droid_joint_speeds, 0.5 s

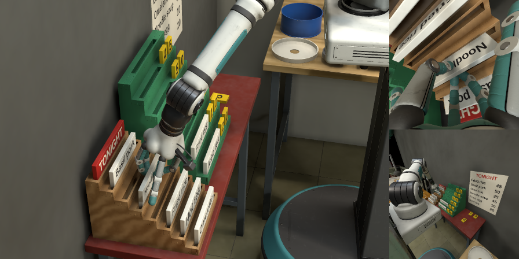R joints -51 67 60 -27 44 75, 590 526 159, 37 -4 -93, 92 -10 38, 13, tips 0 -15 147, 110 -36 132, 8 12 147, -8 11 147, -112 -37 129. Torso joints 779. Base. Camera 287 1773 1191, 12 -81 -58, -99 -14 -1

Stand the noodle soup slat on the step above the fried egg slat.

[-0.02, -0.26, 0.34, -0.09, -0.05, 0.13, 1.00, 0.000, 0.002, -0.001, -0.014, 0.006, 0.015, 0.000, 0.000, 0.000, -0.003, 0.000, 0.001, 0.017, 0.006, 0.012, 0.000, 0.000, 0.000, 0.000]
